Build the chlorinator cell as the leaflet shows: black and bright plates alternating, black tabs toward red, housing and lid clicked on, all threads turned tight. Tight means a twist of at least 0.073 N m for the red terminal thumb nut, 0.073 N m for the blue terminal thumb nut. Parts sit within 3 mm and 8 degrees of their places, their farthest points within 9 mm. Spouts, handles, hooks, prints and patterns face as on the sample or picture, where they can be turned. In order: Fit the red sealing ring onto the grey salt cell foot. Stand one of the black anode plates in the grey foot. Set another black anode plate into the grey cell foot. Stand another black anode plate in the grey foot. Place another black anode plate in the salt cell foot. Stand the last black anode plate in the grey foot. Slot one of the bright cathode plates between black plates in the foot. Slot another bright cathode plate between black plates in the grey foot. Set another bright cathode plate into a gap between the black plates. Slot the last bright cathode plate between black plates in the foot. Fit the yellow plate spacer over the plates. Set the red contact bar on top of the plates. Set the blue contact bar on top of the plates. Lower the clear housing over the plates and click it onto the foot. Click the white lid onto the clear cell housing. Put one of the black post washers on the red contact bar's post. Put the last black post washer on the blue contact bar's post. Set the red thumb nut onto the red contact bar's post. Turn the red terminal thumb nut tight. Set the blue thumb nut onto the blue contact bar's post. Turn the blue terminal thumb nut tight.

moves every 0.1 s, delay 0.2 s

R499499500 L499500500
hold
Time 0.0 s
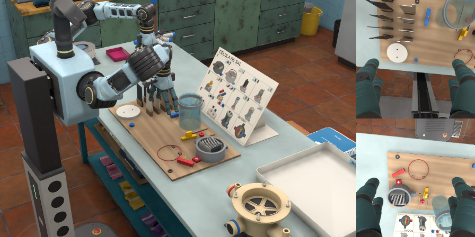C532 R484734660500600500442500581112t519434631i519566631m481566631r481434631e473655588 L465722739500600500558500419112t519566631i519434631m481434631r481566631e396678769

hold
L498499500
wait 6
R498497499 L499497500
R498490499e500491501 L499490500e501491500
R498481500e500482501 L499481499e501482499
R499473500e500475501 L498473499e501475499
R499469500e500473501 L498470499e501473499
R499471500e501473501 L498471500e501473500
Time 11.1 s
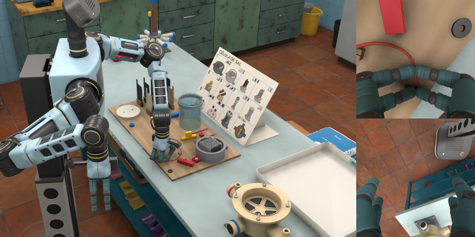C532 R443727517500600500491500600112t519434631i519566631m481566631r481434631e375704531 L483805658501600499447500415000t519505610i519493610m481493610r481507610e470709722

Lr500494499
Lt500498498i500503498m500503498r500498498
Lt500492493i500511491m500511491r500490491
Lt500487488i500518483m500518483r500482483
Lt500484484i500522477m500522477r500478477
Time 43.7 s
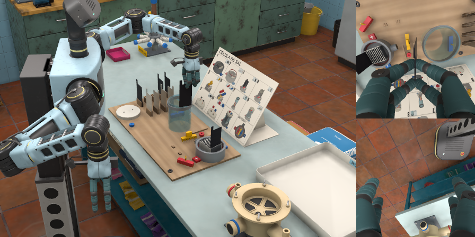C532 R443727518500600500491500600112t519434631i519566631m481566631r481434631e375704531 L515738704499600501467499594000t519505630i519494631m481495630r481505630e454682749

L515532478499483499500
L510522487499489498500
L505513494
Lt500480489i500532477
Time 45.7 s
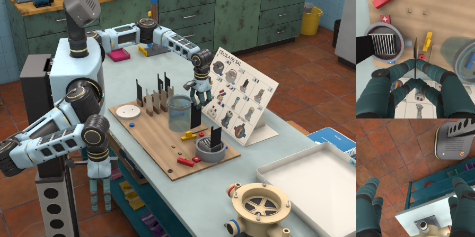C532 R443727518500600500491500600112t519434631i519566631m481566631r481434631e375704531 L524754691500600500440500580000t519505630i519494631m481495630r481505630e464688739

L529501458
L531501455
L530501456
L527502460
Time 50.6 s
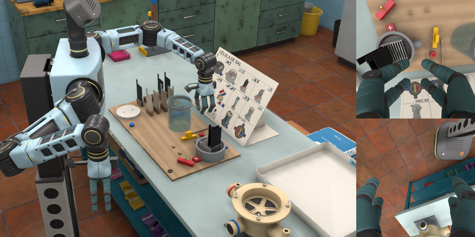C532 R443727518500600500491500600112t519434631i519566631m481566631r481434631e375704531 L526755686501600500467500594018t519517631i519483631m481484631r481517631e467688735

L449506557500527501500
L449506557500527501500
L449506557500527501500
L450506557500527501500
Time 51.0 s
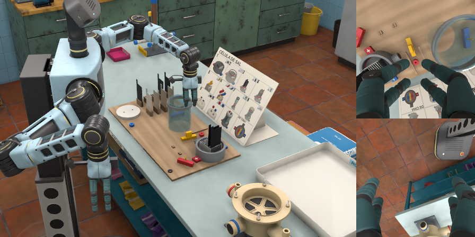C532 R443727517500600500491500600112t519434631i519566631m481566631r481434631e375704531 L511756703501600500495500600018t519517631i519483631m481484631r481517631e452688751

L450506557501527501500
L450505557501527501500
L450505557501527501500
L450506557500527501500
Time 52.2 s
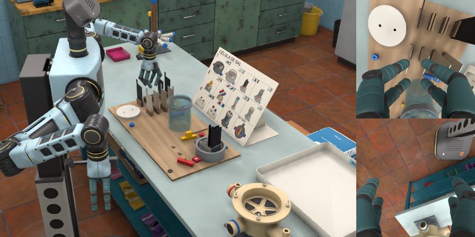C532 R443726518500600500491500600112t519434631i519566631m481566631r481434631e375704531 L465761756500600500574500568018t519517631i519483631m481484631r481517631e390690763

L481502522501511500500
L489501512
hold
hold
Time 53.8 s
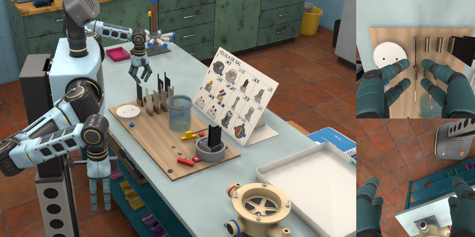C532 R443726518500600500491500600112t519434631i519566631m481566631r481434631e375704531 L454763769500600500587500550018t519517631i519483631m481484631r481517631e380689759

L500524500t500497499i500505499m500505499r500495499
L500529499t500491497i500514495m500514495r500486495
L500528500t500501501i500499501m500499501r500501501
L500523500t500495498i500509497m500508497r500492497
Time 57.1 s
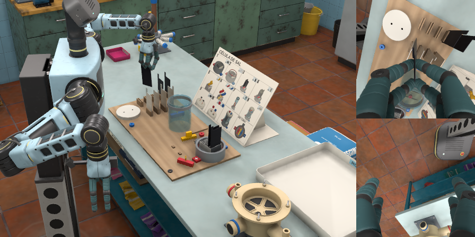C532 R443726518500600500491500600112t519434631i519566631m481566631r481434631e375704531 L467739754500600500555500583000t519504630i519493631m481495630r481504630e392689763

L548495445500472500500
L548495445500472500500
L548495445499472499500e567492488
L548495445499472499500e567491483
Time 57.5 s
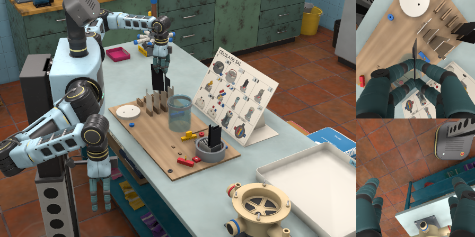C532 R443726518500600500491500600112t519434631i519566631m481566631r481434631e375704531 L483736737499600500527500596000t519504630i519493631m481495630r481504630e412687765

L548496445500472499500e565491478
L547502446500472499500e564493472
L545511447500471499500e559497469
L543521450500471499500
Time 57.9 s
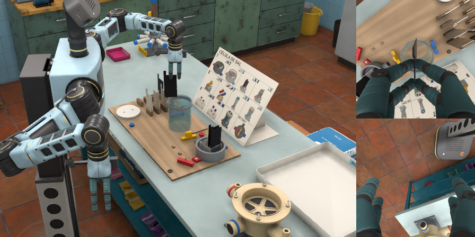C532 R443727518500600500491500600112t519434631i519566631m481566631r481434631e375704531 L498735720499600500497500600000t519504630i519493631m481495630r481504630e434685761

L541532453500471499500
L537538458500473499500
L533540463500475499500
L526536470499479498500t500480488i500533477
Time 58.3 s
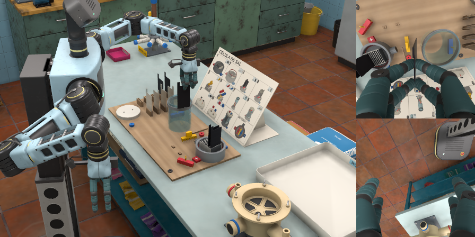C532 R443727518500600500491500600112t519434631i519566631m481566631r481434631e375704531 L512740704499600500467499594000t519504630i519493631m481495630r481504630e452685751

L519529478499483498500
L512519486500489498500
L506511493500494499500
hold
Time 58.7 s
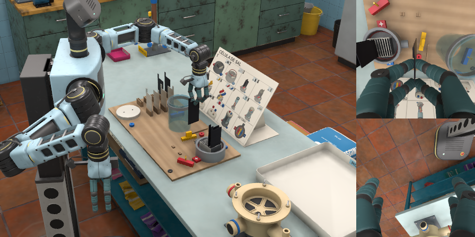C532 R443727517500600500490500600112t519434631i519566631m481566631r481434631e375704531 L522752693499600500445499583000t519504630i519493631m481495630r481504630e463689741

hold
L500500501
hold
hold
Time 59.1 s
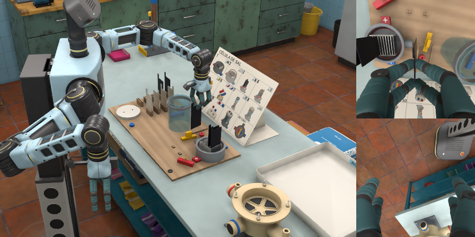C532 R443727517500600500491500600112t519434631i519566631m481566631r481434631e375704531 L523754691499600500440500580000t519504630i519493631m481495630r481504630e464690739

L503500495
L508500488
L515500478
L520500470
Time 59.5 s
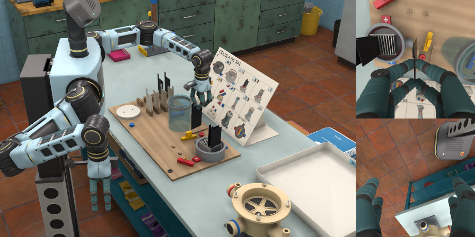C532 R443727518500600500491500600112t519434631i519566631m481566631r481434631e375704531 L524754691500600500440500580000t519504630i519493631m481495630r481504630e465690738

L525501463500501499500
L527501460
L526501462
L522502466
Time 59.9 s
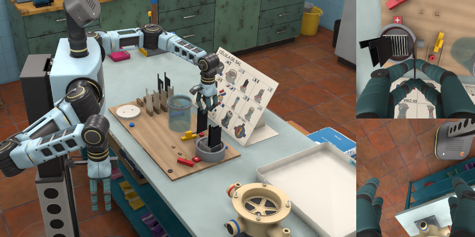C532 R443727517500600500491500600112t519434631i519566631m481566631r481434631e375704531 L531755681499600500441499580000t519504630i519493631m481495630r481504630e470691730

L516506476
L509509485
L504508494
L501504498499500499500
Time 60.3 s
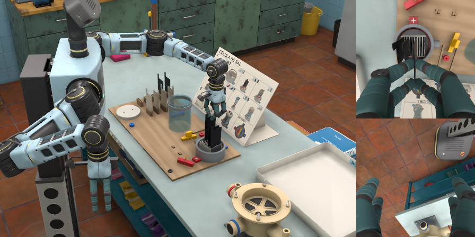C532 R443727517500600500491500600112t519434631i519566631m481566631r481434631e375704531 L538756671500600500441499581000t519504630i519493631m481495630r481504630e476692716

L500501500
hold
hold
Lt500481489i500533476
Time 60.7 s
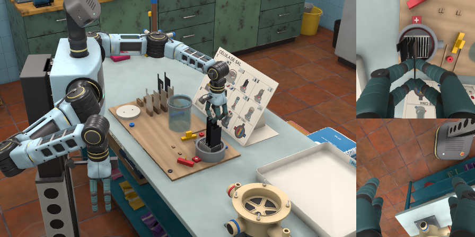C532 R443727517500600500491500600112t519434631i519566631m481566631r481434631e375704531 L539758670500600500441500581000t519504630i519493631m481495630r481504630e476693714

hold
L498499502
hold
L498499502
L498499502
hold
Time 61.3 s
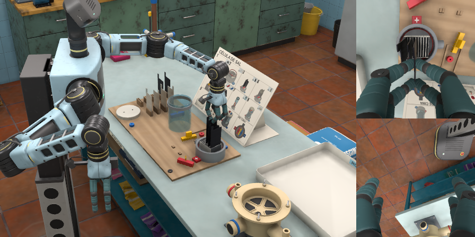C532 R443727517500600500491500600112t519434631i519566631m481566631r481434631e375704531 L539758670500600500441501581000t519505630i519493631m481495630r481504630e476694714

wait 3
L498501501
L498502501
L498503501
L499503501
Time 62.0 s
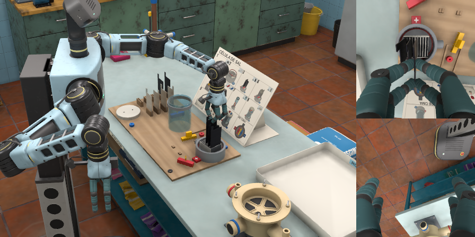C532 R443727517500600500491500600112t519434631i519566631m481566631r481434631e375704531 L539758670500600500441501581000t519505630i519493631m481495630r481504630e476694714

L499504501
L499505501
L498506501
L498506501
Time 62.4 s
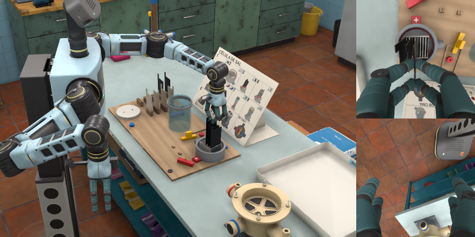C532 R443727517500600500491500600112t519434631i519566631m481566631r481434631e375704531 L539759670500600500441501581000t519505630i519493631m481495630r481504630e476694714

L498506501
L499505501
hold
hold
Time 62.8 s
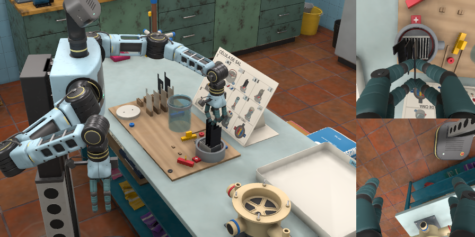C532 R443727517500600500491500600112t519434631i519566631m481566631r481434631e375704531 L539761670500600500441500581000t519505630i519493631m481495630r481504630e476695714

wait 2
Lt500490495i500519490m500516491r500484491
Lt499500500i500499500m500501500r500501500
Lt500502500i500498500m500498500r500502500
Lt500504500i500496500m500496500r500504500
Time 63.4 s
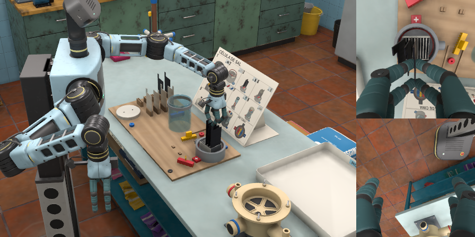C532 R443727517500600500491500600112t519434631i519566631m481566631r481434631e375704531 L539762670500600500441501581000t519505631i519493631m481494630r481505630e476695714

Lt500510500i500491500m500491500r500509500
Lt500511500i500491500r500509500
Lt500507500i500494500m500493500
L499500501
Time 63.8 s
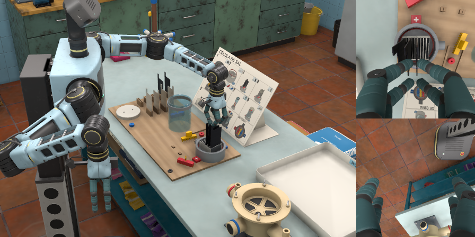C532 R443727517500600500491500600112t519434631i519566631m481566631r481434631e375704531 L539762670500600500441501581009t519512631i519487631m481488631r481511631e476695714

Lm500498500r500502500
hold
L498495501
L498487501
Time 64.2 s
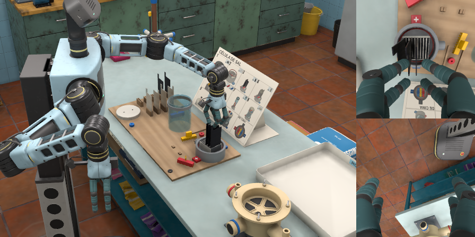C532 R443727517500600500491500600112t519434631i519566631m481566631r481434631e375704531 L539762670500600500441501581018t519517631i519482631m481483631r481516631e476696714

L496479505500502500500
L493473513500505500500
L486477527500511500500
L478486543500517500500
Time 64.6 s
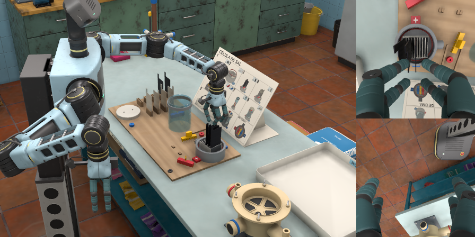C532 R443727517500600500491500600112t519434631i519566631m481566631r481434631e375704531 L538758671500600500442501581018t519517631i519482631m481483631r481517631e476694715

L471496555500522500500
L468502561500525501500
L467504564500527501500e465497554
L466505564500527501500e463495550
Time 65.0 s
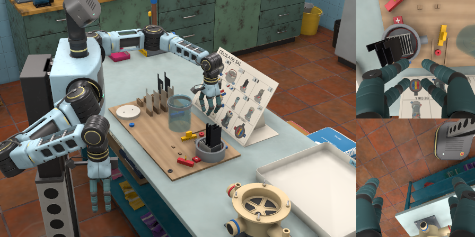C532 R443727517500600500491500600112t519434631i519566631m481566631r481434631e375704531 L532754683501600500457501590018t519517631i519482631m481483631r481517631e472691727

L466505564500527501500e460497546
L465506564500527501500e457498543
L466506564500527501500
L466507564501527500500
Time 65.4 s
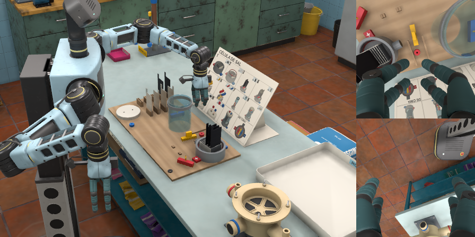C532 R443727518500600500491500600112t519434631i519566631m481566631r481434631e375705531 L523755701501600499482501598018t519517631i519482631m481483631r481517631e460690744

L466506564501527500500
L466506564501527501500
L466505563500527501500
L466505563500527501500
